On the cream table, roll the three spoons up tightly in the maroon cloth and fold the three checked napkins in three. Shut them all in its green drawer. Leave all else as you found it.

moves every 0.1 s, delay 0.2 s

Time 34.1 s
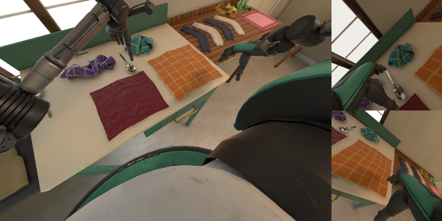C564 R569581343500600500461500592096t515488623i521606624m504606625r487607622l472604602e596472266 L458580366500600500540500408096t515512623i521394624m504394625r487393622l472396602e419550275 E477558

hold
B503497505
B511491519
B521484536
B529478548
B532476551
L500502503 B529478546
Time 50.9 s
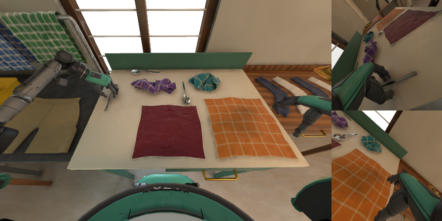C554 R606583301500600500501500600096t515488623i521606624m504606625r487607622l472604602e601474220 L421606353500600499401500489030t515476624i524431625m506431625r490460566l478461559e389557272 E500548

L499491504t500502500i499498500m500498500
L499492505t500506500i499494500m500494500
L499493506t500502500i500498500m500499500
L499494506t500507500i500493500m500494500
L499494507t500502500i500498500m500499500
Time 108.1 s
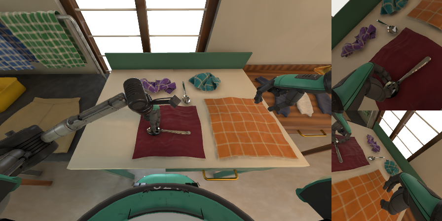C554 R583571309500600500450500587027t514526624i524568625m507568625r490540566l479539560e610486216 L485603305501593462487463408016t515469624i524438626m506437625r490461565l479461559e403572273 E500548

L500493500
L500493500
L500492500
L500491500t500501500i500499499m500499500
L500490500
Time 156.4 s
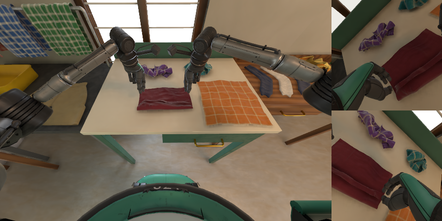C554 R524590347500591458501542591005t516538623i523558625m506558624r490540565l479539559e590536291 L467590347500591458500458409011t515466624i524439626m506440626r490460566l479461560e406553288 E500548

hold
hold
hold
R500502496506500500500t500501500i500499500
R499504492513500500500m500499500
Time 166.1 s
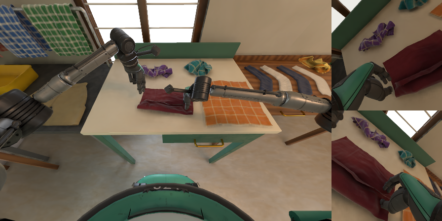C554 R523606337499600496511504599024t515527625i523565626m506566625r490540566l479539559e600545281 L467591347499591458500458409012t515466624i524439626m506440626r490459566l479461560e406553288 E500548

Rt500503500m500496500r500500501l500500501
Rt500504500m500496500
Rt500503499i500498499m500498499
Rt500499500i500499500m500500501
Rt500501500m500499500
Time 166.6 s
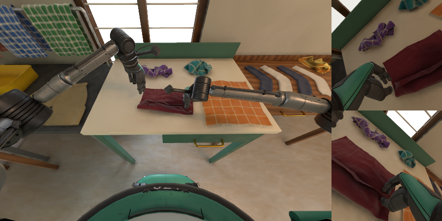C554 R523606337500600496511504599013t515532624i523560625m506561625r490540566l479539560e600545281 L467591347499591458500458409012t515466624i524439626m506440626r490459566l479461560e406553288 E500548

Rt500506498i500497499m500497499r500500498l500500498
Rt501512496i499494498m500494497r500500497
Rt501513496i499494498m500494498l501500497
Rt501508498r500500497
R500500500r500500497l501501497
R500501500t500505499i500496499r500500497
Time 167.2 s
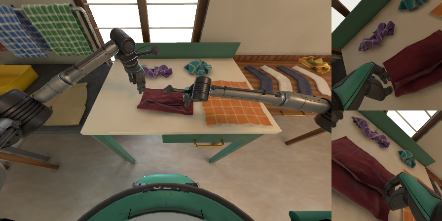C554 R523606337500600496511504599000t516543621i523555624m506555623r490540564l479539557e600545281 L467591347499591458500458409012t515466624i524439626m506440626r490459566l479461560e406553288 E500548

Rm500498499r500500497l500500498
Rt500505498i499495499r500500497l500500498
Rt500506498m500497499l500500498
Rr500501498l500501498
Ri499495498l500501498
Rm499497499r500501499
Ri499494498r499501499l500501499
hold
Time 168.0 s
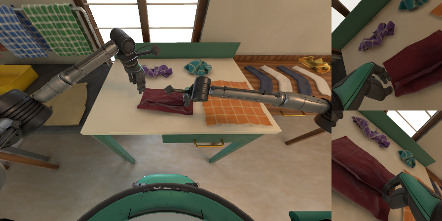C554 R523606337500600496511504599000t516544622i523555625m506554623r491541558l479541552e599545281 L467591347499591458500458409012t515466624i524439626m506440626r490459566l479461560e406553288 E500548

R500498500498500500500r499501499
R500496500494501501500t501507498m500497499r500501499
R500494501490501501500r500502499
R501494501488501501500
R501493502486501501500m500497499
R501494501485501502500t501507497i499493498
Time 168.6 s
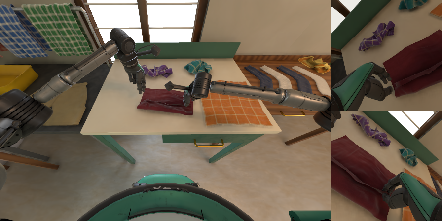C554 R523605336499599489511511599000t516544622i523555625m506553624r490542556l478542551e599545282 L467591347499591458500458409012t515466624i524439626m506440626r490459566l479461560e406553288 E500548

R500494502484501502500
R501496502483501502500t501508497e490495509
R500496502483500502500m500497498
R501497502482500502500
R501497502482501502500
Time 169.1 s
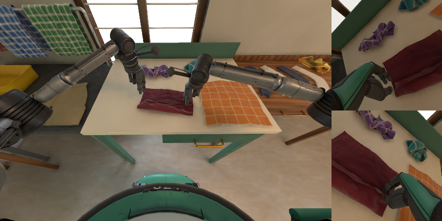C554 R523602336495593463512537592000t516543622i524554625m506553624r490543556l478542551e595543286 L467591347499591458500458409012t515466624i524439626m506440626r490459566l479461560e405553288 E500548

R501497503483501502500m500497499
R501498502483501502500
R501499501484500503500
R501499501485500503500
R501500501486500502500
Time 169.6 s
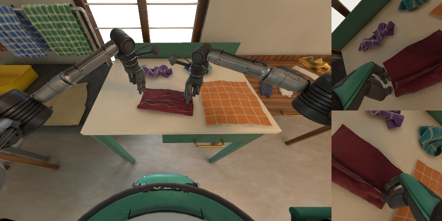C554 R524600337491577437511564576000t516544622i524554625m506553624r490543556l478542551e588543290 L467591347499591458500458409012t515466624i524439626m506440626r490459566l479461560e406553288 E500548

R501501501488501501500
R500501501490500501500
R500500501493500501500
R500500500
hold
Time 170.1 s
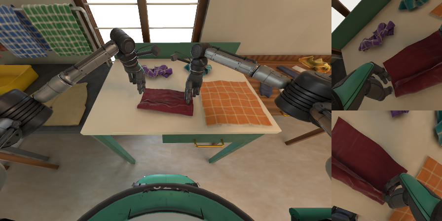C554 R524600337488560421508580559000t516544622i524554625m506553624r490543556l478542551e581544294 L467591347499591458500458409012t515466624i524439626m506440626r490459566l479461560e406553288 E500548

Rm500496498
Lt500501500
L503501498503501500500t500502500i500499499m500498499
L507502495506503499500t500501500i500500499m500499499
L511503492509505499500t500503500i500497500m500497500
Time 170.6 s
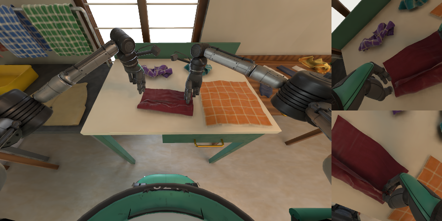C554 R524600337488558419508582557000t516544622i524554625m506553624r490543556l478542551e579545294 L467591347499591458500458409012t515466624i524439626m506440626r490459566l479461560e405553288 E500548

L513504491511506499500t500502500i500498500m500498500
L513505491512506499500t500505500i500495500m500496500
L513506492512505499500t500501500i500499500m500499500
L512506493511505499500t500504500i500496500m500496500
L510507493509504499500
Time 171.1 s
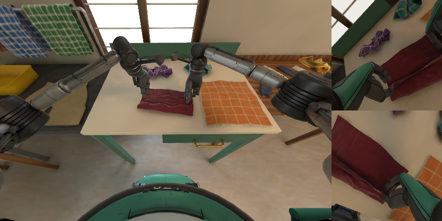C554 R524600337488558419508582557000t516544622i524554625m506553624r490543556l478542551e579545294 L472593344498596473492473404019t515470624i524436625m506436625r490459566l479461560e402556285 E500548

L507507495507503499500m500498500
L504507496504501499500
L502507497502500500500
L502506498502500500500
L502506499
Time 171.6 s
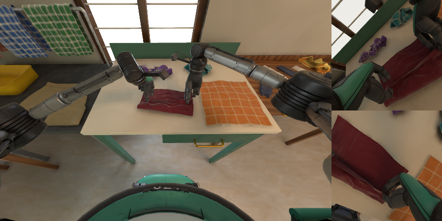C554 R524600337488558419508582557000t516544622i524554625m506553624r490543556l478542551e579545294 L476596342498599487486487402026t514474624i524433625m506433625r490459566l479461560e400559282 E500548

L501506499
L501506499501500500500
L501505499
L500504499
L500504500
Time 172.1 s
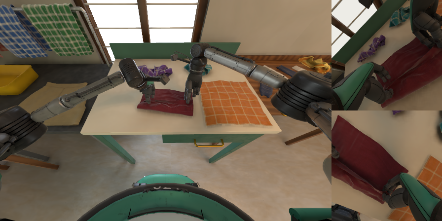C554 R524600337488558419508582557000t516544622i524554625m506553624r490543556l478542551e579545294 L477599341498599489486489402026t514474624i524432625m506433625r490459566l479461560e400560281 E500548

hold
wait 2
Lt501498500i500502500m500502500
Lt501496500i499501500l500500499
Lt500498500i500501500l501500500
L500499500t500499500
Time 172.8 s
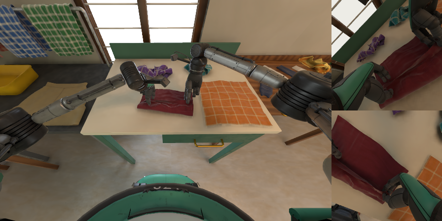C554 R524600337488558419508582557000t516544622i524554625m506553624r490543556l478542551e579545294 L477601341498599490486489402026t515474624i524433625m506433625r490459566l479461560e400561280 E500548

Lt500495499i500503500m500503499r500500499l500500499
Lt500499500i500501500m500502500r499500500l500501500
Lt500499500m500501500
Lt500495498i499502499m500503499r500500499l500500499
L500500500t500501500i499500500m500500501r500500501l500499500
Lt500496500i500502500m500502500r500500499l500499499
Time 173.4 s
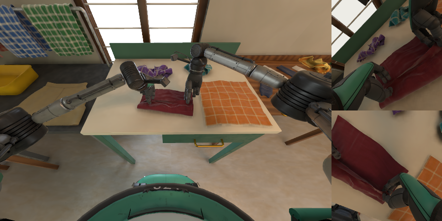C554 R524600337488558419508582557000t516544622i524554625m506553624r490543556l478542551e579545294 L477601341498599490486489402018t515469624i524435625m506437625r490460566l479461559e400561280 E500548

Lt500503502i501500501m500500501r500500501l500500501
L500499500500500499500t500498501i501503500m500504500
Li500504500
L500499501t500499500i500501500m500501500
Lt500493498i499503499m500502499r500500499l501500499
Lt501488497i499505499m500505498r500500497l501500497
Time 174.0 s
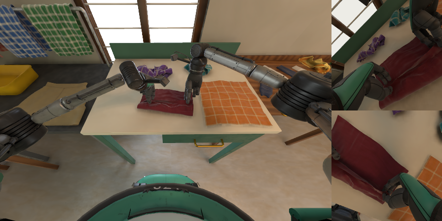C554 R524600337488558419508582557000t516544622i524554625m506553624r490543556l478542551e579545294 L477601341499599490485490402012t515467625i524438625m506440625r490460566l478461560e400561280 E500548

Lt501486495i499506498m500507497
Lr500500497l501500497
Lt501494498i500503499r500500497l501499497
hold
Lr500500497l500500498
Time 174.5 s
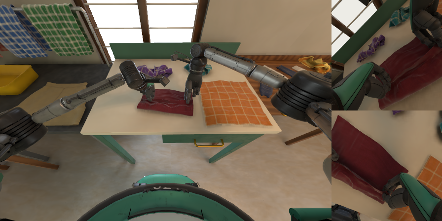C554 R524600337488558419508582557000t516544622i524554625m506553624r490543556l478542551e579545294 L477601342499599490485490402000t516456621i523444624m506446623r490460562l479461556e400561280 E500548

L500499500t500495498i499503499m499503499r500499497l500500498
Ll500500498
Li499504499r500499498l500499498
Lr500499498
Ll500499499
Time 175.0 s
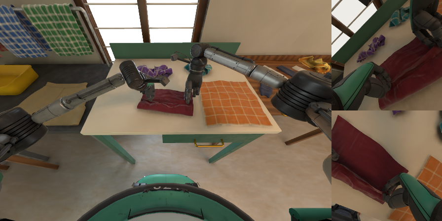C554 R524600337488558419508582557000t516544622i524554625m506553624r490543556l478542551e579545294 L477601342499599490485490402000t516455622i523444624m506446623r490459558l479460552e400561280 E500548

Lr499499499l500499499
Lt500494498m500503499r499499499
hold
Lr500499499
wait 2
L499499500497499499500
L499498501492499498500
L499496502489499498500
L499496502487499498500
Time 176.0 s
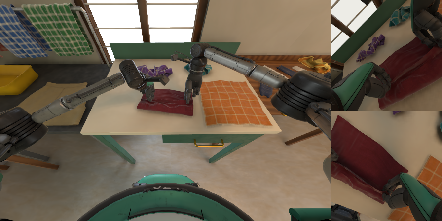C554 R524600337488558419508582557000t516544622i524554625m506553624r490543556l478542551e579545294 L477601342500599487486487402000t516456622i523444624m506446623r490457556l478458551e400561281 E500548

L498497502486499498500
L498498502484499498500
L498498502483499499500
L499498502483498499500
L499498503483498499500
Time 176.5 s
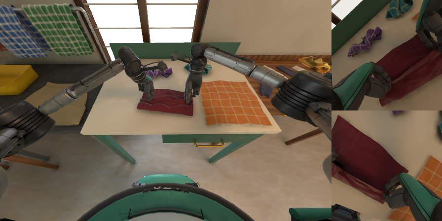C554 R524600337488558419508582557000t516544622i524554625m506553624r490543556l478542551e580545294 L477599342504593463487463408000t516456622i523444624m506446624r490457556l478458551e404560284 E500548

L499499503482499500500e517492513
L499499503483499500500
L499500502484498500500
L499500501485498501500
L499500501486499501500
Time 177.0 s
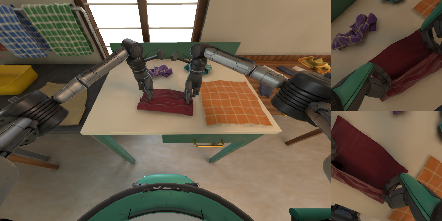C554 R524600337488558419508582557000t516544622i524554625m506553624r490543556l478542551e579545294 L476598342506577437489437423000t516456622i523444624m506446624r490457556l478458551e413557291 E500548

L499501501488500501500
L500501502490499501500
L500500501494499501500
hold
hold
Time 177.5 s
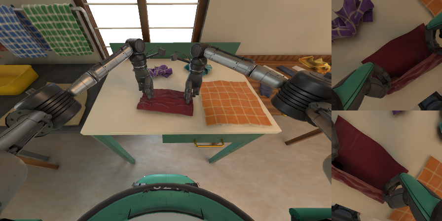C554 R524600337488558419508582557000t516544622i524554625m506553624r490543556l478542551e579545294 L476598342506561421491422438000t516455622i523444624m506446624r490457556l478458551e422554295 E500548

hold
L499500500
R500500501 L499500501
R500500502499500500500 L500501503499500500500
R500500503 L501501505498501500500
R499500503499500500500 L501501506497501501500
R499500502499500500500 L501501506
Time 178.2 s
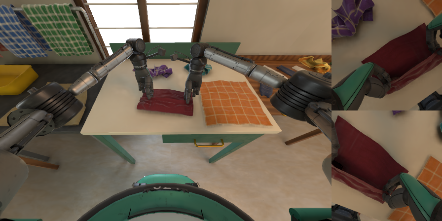C554 R524600337488557419508582557000t516544622i524554625m506553624r490543556l478542551e579545295 L476598343507561421492421439000t516455622i523444624m506446624r490457556l478458551e424554296 E500548

L500502504499500500500
R500501499 L500503502
R500502497 L500503500
R500503495 L501504499
R500503494 L501503499
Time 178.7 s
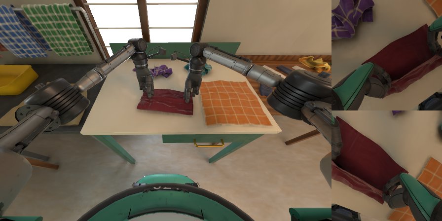C554 R524600338488556418508583555000t516544622i524554625m506553624r490543556l478542551e577545295 L476599345506558419491419442000t516455622i523444624m506446624r490457556l478458551e428552297 E500548

R500502495 L500502500
L500501500
R500500499
hold
hold
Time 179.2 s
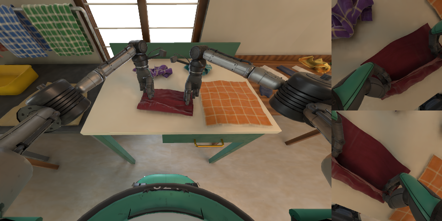C554 R524601336488556418508583556000t516544622i524554625m506553624r490543556l478542551e579546294 L477600345506558419491419442000t516455622i523444624m506446624r490457556l478458551e428553297 E500548

R500499500t500507498m500497499 L500499500t500496498i500503499m500502499
Rt500501500i499498499m500501500r500500503l501498502 L500498500t500497499
R500498500t499493502i500504500m500506501r500498505l500499504 Lt499500500i500501500m501500500r500501502l500501501
R500498500t499492502m500505501r500497508l500498505 L500498500t499506502i500498501m501496501r500501503l500501503
R500497500t499487502i500508500m500509501l500499504 L499498500t499512502i500494501m500492502r500502508l501503506
Rt500492500i500506500m500506500r500499505l500500502 L500497500t499513502m500492502r500501505l501502507
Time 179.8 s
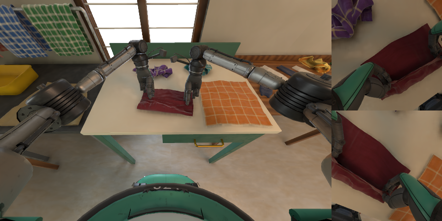C554 R524601336488556418508583556000t515541623i524556625m506556624r490542560l478540554e579546294 L477600345506558419491419442000t516456622i523444624m506446624r490458557l478459551e429553297 E500548

Rm500504500r500500502l501500502 Lt500508501m500495501
Rt500499500i500501500r500500502 Lr500500502
Rr500500501l501500502 Lr500500502
Lr500500502l500500501
Lr500500502
Rl500500501
R500499500
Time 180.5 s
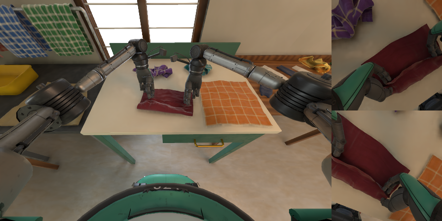C554 R524600336488556418508583556017t515531625i524563625m506563625r490540566l479539559e579545294 L477599345506558419491419442016t515469624i523438625m506438626r490459564l479461559e428553297 E500548

R500498502 L500499502
R500498505 L499499505i500499500m500499500
R501498507 L500498507
R501497507t500499500i500501500m500501500 L500498507t500501500i500498500
R500496507 L500497507
R500496506t500498500i500502500m500502500 L500497507t500502500m500499500
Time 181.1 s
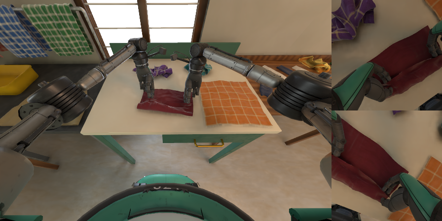C554 R524600338488556418508583555017t515531625i524563625m506563625r490540566l479539560e578545295 L477599347506558419491419442017t515469624i523437625m506437626r490459566l478461560e430551298 E500548

R499496505 L500496505
R499496503t500498500i500502500m500502500e497494502 L500496503t500502500i500498500m500498500
R497495501502500500500 L500495500502500500500
R497494500504501500500t500498500i500502500m500502500 L500494499504500499500t500502500i500498500m500497500
R497494499507502501500 L500494497507499498500t500502500i500498500
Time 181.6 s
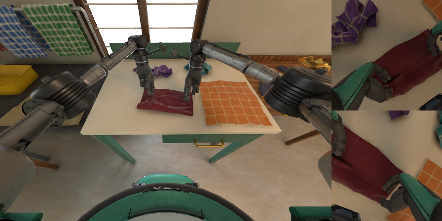C554 R523598341488556418508583556021t515529625i524565625m506565625r490540566l479539560e575544296 L477597350506558419491419442021t515471624i523435625m506435626r490459566l478461560e434549299 E500548

R497493499510502502500t500498500i500502500m500502500 L500493497509499498500t500502500i500498500m500498500
R496493498513502502500t500498500i500502500m500502500 L500492496511499497500t500503500i500497500m500497500
R496493497516503502500t500498500i500502500m500502500 L501492494513499497500
R496492495517504502500t500497500i500503500m500503500 L501492493515499496500t500504500i500496500m500496500
R495492494518504503500m500502500 L501492491517499496500t500502500i500498500m500498500
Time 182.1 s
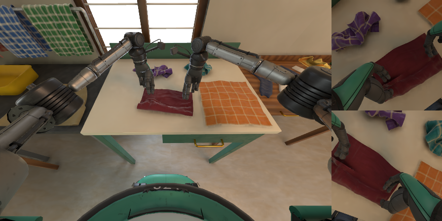C554 R521595341484569429508573568027t515526625i524568625m506568625r490540566l479539560e581542294 L477595349509569429489429430028t515475624i523432625m507431626r490459566l478461560e424552296 E500548

R495492493519503503500t501497500i500503500m500503500 L500492490517499496500t500504500i500496500m500496500e468506484
R495492493519503503500 L500493489517499496500t500502500i500498500m500498500
R495493493519504503500t500497500i500503500m500503500 L500493489517499496500t500504500i500496500m500496500
R495494493518504503500 L501493489516499496500i500498500m500499500
R496495492516503503500t500497500i500502500m500502500e515497488 L501494489514499496500t501504500i500497500m500497500
